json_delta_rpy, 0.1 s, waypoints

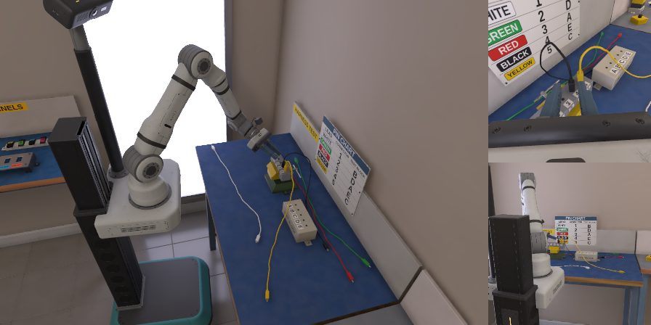R 587 115 171, 68 -60 -42, -66 -75 2, 24. Base. Camera 274 -946 1047, 12 75 -64, 99 -15 2

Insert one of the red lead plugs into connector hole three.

{"arm": {"position": {"x": 0.6, "y": 16.4, "z": 20.1}, "rotation": {"roll": 1.9, "pitch": 3.2, "yaw": -1.7}}, "base": {"forward": -0.2, "left": 0.0, "turn_left": 0.0}}
